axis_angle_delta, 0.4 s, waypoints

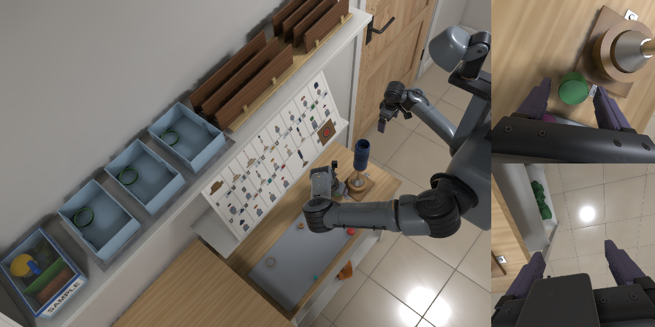R 451 -268 123, 0 0 -100, 0 -100 0, 94. L 446 107 39, 0 -34 -94, -96 -25 10, 66. Base. Camera -17 803 1694, 45 -28 -85, -72 -67 -16

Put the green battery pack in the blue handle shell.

left position: 0.0 0.0 0.0; rotation: 0.52 -0.79 0.34 0.1; gripper: 3.3
